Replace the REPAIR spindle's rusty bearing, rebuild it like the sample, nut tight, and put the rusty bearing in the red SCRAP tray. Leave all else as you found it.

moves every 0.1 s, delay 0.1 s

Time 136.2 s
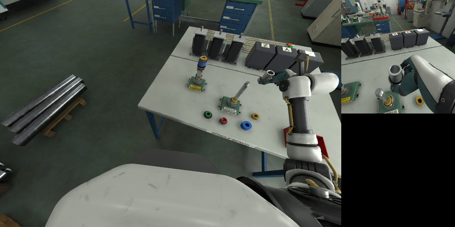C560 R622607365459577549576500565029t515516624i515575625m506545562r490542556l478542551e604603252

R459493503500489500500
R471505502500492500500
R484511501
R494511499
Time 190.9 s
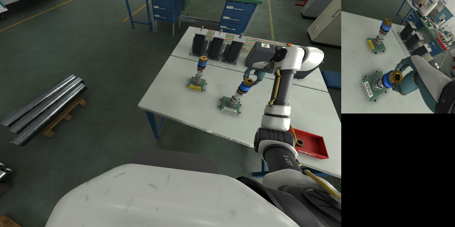C560 R607612366500600500486500599036t514521624i523571625m505573625r490542556l478541551e587603278

R498500501500557499500
R499500501500557499500
R499500501500557499500
R499500500499558500500
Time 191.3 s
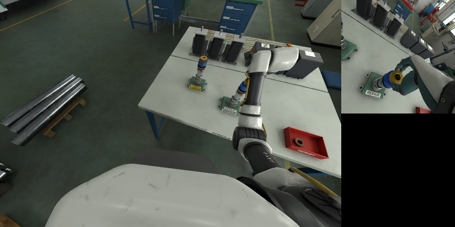C560 R607612367500600500558500582036t513521624i523571625m505572625r490542556l478541551e571608284

R499500500499557500500
R499500500500553499500t503521495i499490498m501490497r500501500l500501500
R499500500500535499500t501507499i500497499m500496499l500501500
R499500500500515499500t500499500i500501500m500501500r500499500l500499500
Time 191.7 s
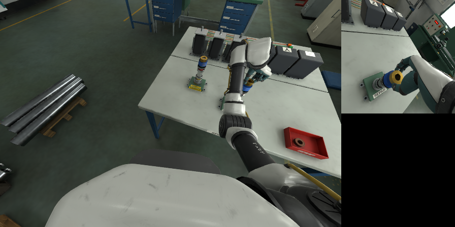C560 R607612367500600500598500519036t512521624i523571625m506573625r490542556l478541551e559602295

Rt501497500i500504500m499503500r500499500l500499500
Rt502496500i500506500m500505500
Rt503488500i500513500m500512500r500499504l501499504
Rt503490500i500509500m501508500l501499503
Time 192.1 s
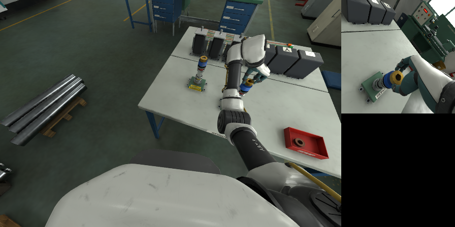C560 R607613367501600500600499506042t512518624i524574625m505576625r490542556l478541551e558600297

Rt502494500r500499507l501499506
hold
Rr500500504l500499504
Rl500500502
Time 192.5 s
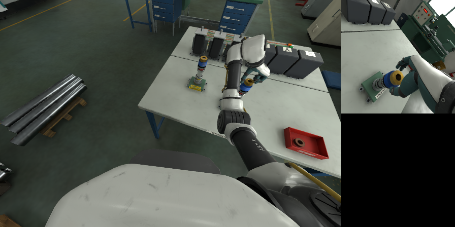C560 R607613367501600500600499506060t515509624i524583625m506584625r490540563l479539557e558600297

Rr500500502l500500502
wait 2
R508498498
R516498500
R517498506500495500500
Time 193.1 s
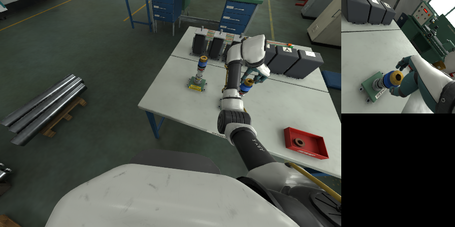C560 R608613367501600500600499506059t515509624i524583625m506584625r490540565l478539560e559600297

R511498514500491500500t500502500
R511498516500488500500t501508500
R514498513500487499500t501511500
R517498505500487499500t500513500
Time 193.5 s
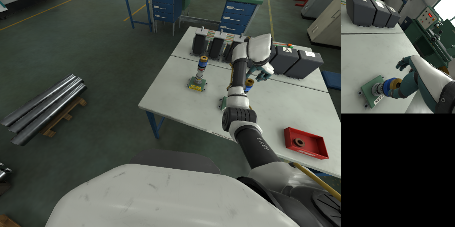C560 R614613371500600500599500516067t516501624i524583625m506584625r490540566l478539560e563596298

R517498497500487499500t497514500
R513497490500487500500t493512500
R508498485500486500500t488510500
R500498483500486500500t485503500
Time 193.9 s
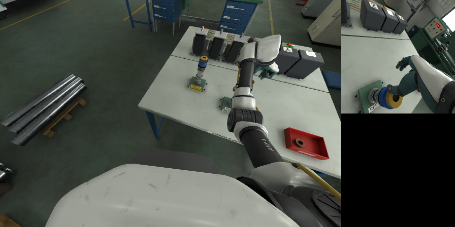C560 R619613372500600500595500532054t525515624i524583625m506584625r490540566l478539560e568597295

R491500483500486499500t487495500
R482500489500486500500t492490500
R478500495500486500500t496487501
R477500503500486500500t501486501
